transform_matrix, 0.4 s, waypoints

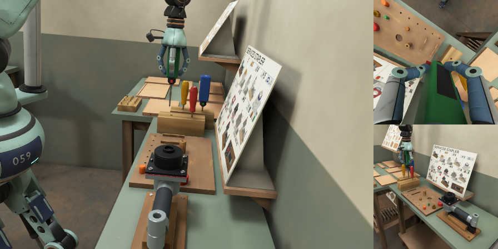R 384 366 265, 0 -2 -100, -30 95 -2, 37, tips 0 -22 145, 25 13 145, -26 14 146. Base. Camera 747 -571 466, -28 89 -37, 94 33 8
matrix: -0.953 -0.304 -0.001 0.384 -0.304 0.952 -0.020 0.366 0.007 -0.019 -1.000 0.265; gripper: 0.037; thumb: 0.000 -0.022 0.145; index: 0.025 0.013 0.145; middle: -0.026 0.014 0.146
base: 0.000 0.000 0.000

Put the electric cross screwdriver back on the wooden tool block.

matrix: -0.965 -0.261 -0.004 0.358 -0.260 0.965 -0.014 0.450 0.007 -0.013 -1.000 0.209; gripper: 0.022; thumb: -0.001 -0.006 0.137; index: -0.012 -0.003 0.121; middle: 0.016 0.002 0.120
